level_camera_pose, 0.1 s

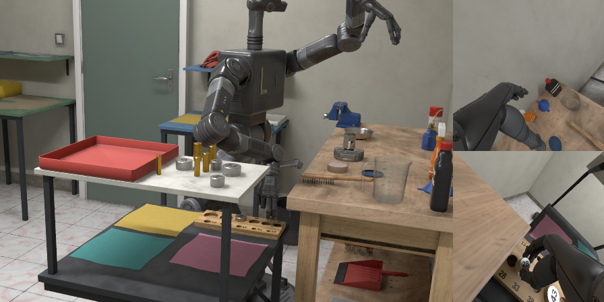R 184 707 1852, 0 100 0, -15 0 -99, 20, tips 15 29 124, 24 64 125, 6 62 125, -10 43 56, -22 42 51. L 540 87 1976, 0 100 1, -83 0 56, 96, tips 15 12 123, 21 -106 124, 4 -106 125, -13 -107 122, -28 -104 102. Base. Camera 767, 1 25 97, 100 -3 0
R546677713500600500485500401020t500500500i500500500m500500500r500500500l500500500 L635522744500600501417500556096t500500500i500500500m500500500r500500500l500500500 B500500500

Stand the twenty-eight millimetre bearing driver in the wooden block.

R547677713500600500484500401004t501519494i498489497m499491496r500499500
